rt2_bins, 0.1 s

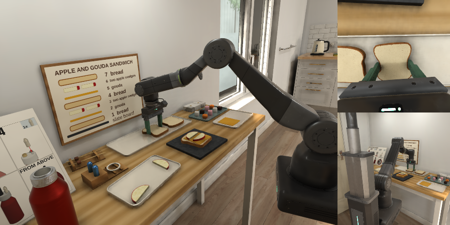R 736 -46 873, -2 0 -100, 23 97 0, 78. Base. Camera 247 775 1294, 42 -85 -34, -91 -42 -7

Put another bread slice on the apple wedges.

0 128 128 127 128 128 128 81 128 128 128
